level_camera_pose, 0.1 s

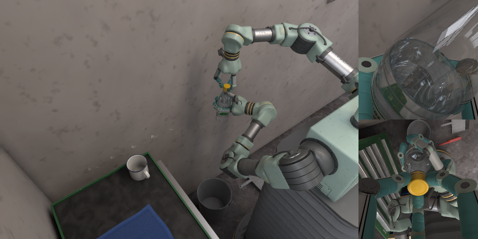R 175 794 899, -3 100 -1, 99 2 -17, 25, tips 0 -20 146, 17 10 146, -20 11 146. L 139 918 928, -87 15 47, 12 -86 50, 11, tips 0 12 140, 16 -9 140, -10 -4 139. Camera 1041, -3 75 67, 100 4 0
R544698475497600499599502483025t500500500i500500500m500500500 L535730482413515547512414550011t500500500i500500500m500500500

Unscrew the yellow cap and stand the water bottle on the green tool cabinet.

R544698474498600499590503544010t500515493i484491491m521490490 L535730482413516547512415551000t502494497i478515487m515492495
